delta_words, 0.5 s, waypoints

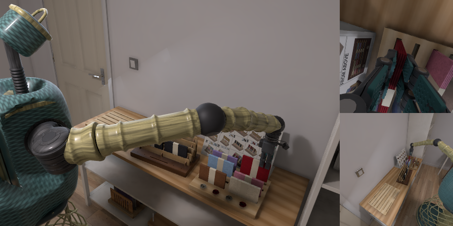R 511 812 1046, 0 100 0, -56 0 -83, 12. Base. Camera 1744, 1 45 89, 100 -3 0

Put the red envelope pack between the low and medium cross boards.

R left 7 up 97 away 4 tipaway 0 close 12 B500500500
